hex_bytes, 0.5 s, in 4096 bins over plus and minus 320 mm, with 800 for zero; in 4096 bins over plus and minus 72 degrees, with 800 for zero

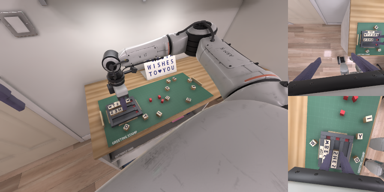R -114 427 321, 0 100 0, 45 0 -89, 32. L -377 195 108, 0 100 0, 82 0 58, 128. Base. Camera 493, 0 74 68, 100 0 0

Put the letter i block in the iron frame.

A4D98E7EA8048096B2B7A800800800800800800000800800800
